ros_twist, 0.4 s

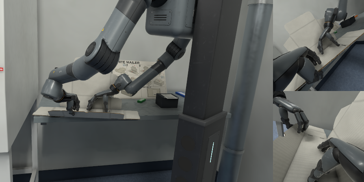R 478 59 821, -10 33 -94, 86 50 8, 93, tips 17 -8 123, 29 101 125, 6 102 125, -18 105 120. L 466 222 847, 11 -35 -93, -56 75 -35, 25, tips 17 -31 121, 26 -69 123, 6 -76 123, -15 -79 121. Base. Camera -469 832 1224, 64 -74 -22, -74 -67 8

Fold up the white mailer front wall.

right_twist: {linear: {x: 0.000, y: 0.000, z: 0.000}, angular: {x: 0.00, y: 0.00, z: 0.00}}
right_gripper: {position: 0.093}
right_thumb: {thumb_x: 0.000, thumb_y: 0.000, thumb_z: 0.000}
right_index: {index_x: 0.000, index_y: 0.000, index_z: 0.000}
right_middle: {middle_x: 0.000, middle_y: 0.000, middle_z: 0.000}
right_ring: {ring_x: 0.000, ring_y: 0.000, ring_z: 0.000}
left_twist: {linear: {x: 0.017, y: -0.022, z: 0.016}, angular: {x: 0.15, y: 0.28, z: 0.20}}
left_gripper: {position: 0.011}
left_thumb: {thumb_x: 0.000, thumb_y: 0.000, thumb_z: 0.000}
left_index: {index_x: 0.000, index_y: 0.000, index_z: 0.001}
left_middle: {middle_x: 0.000, middle_y: -0.001, middle_z: 0.000}
left_ring: {ring_x: 0.000, ring_y: 0.000, ring_z: 0.000}
cmd_vel: {linear: {x: 0.000, y: 0.000}, angular: {z: 0.000}}
